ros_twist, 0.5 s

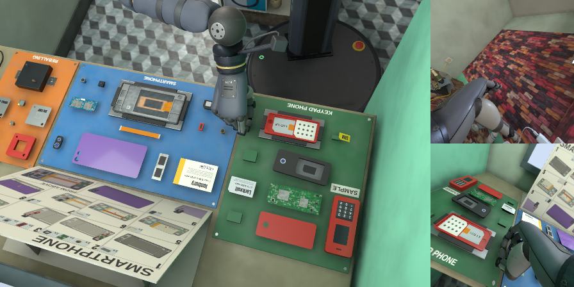R 466 -263 3, 8 23 -97, 95 -33 0, 0, tips 17 35 106, 19 54 108, 6 44 69, -10 41 61, -21 40 56. L 537 280 286, 89 -45 5, -41 -84 -36, 96, tips 15 12 123, 21 -106 124, 4 -106 125, -13 -107 122, -28 -104 102. Camera 822 -257 804, -36 -10 -93, 5 99 -13

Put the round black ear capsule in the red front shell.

right_twist: {linear: {x: 0.007, y: 0.033, z: 0.038}, angular: {x: 0.00, y: 0.00, z: 0.00}}
right_gripper: {position: 0.000}
right_thumb: {thumb_x: 0.000, thumb_y: 0.000, thumb_z: 0.000}
right_index: {index_x: 0.000, index_y: 0.000, index_z: 0.000}
right_middle: {middle_x: 0.000, middle_y: 0.000, middle_z: 0.000}
right_ring: {ring_x: 0.000, ring_y: 0.000, ring_z: 0.000}
right_little: {little_x: -0.002, little_y: 0.000, little_z: -0.001}
left_twist: {linear: {x: 0.000, y: 0.000, z: 0.000}, angular: {x: 0.00, y: 0.00, z: 0.00}}
left_gripper: {position: 0.096}
left_thumb: {thumb_x: 0.000, thumb_y: 0.000, thumb_z: 0.000}
left_index: {index_x: 0.000, index_y: 0.000, index_z: 0.000}
left_middle: {middle_x: 0.000, middle_y: 0.000, middle_z: 0.000}
left_ring: {ring_x: 0.000, ring_y: 0.000, ring_z: 0.000}
left_little: {little_x: 0.000, little_y: 0.000, little_z: 0.000}
